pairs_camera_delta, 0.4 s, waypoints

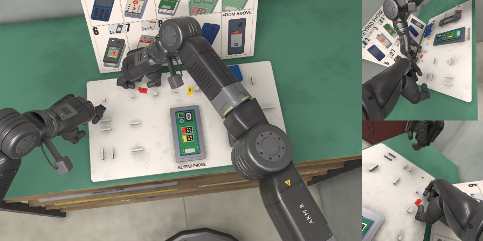R -104 -89 941, 0 38 92, -100 8 -3, 17, tips 17 25 107, 17 69 108, 6 44 74, -10 40 66, -21 39 60. L -216 18 841, 0 31 95, -67 70 -22, 13, tips 18 -27 107, 17 -67 108, 7 -43 74, -10 -40 66, -21 -39 59. Base. Camera 892, -1 -30 -95

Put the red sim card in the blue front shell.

R: position x=+1 y=+5 z=+18 rotation rx=-0.1 ry=-0.1 rz=-0.5 grip=+1 thumb thumb_x=+0 thumb_y=+0 thumb_z=+0 middle middle_x=+0 middle_y=+0 middle_z=+0 ring ring_x=+0 ring_y=+0 ring_z=+0 little little_x=+0 little_y=+0 little_z=+0 | L: position x=+0 y=+0 z=+0 grip=+1 thumb thumb_x=+0 thumb_y=+0 thumb_z=+0 index index_x=+0 index_y=+0 index_z=+0 middle middle_x=+0 middle_y=+0 middle_z=+0 ring ring_x=+0 ring_y=+0 ring_z=+0 little little_x=+0 little_y=-1 little_z=+0 | base forward=+0 left=+0 turn_left=+0.0
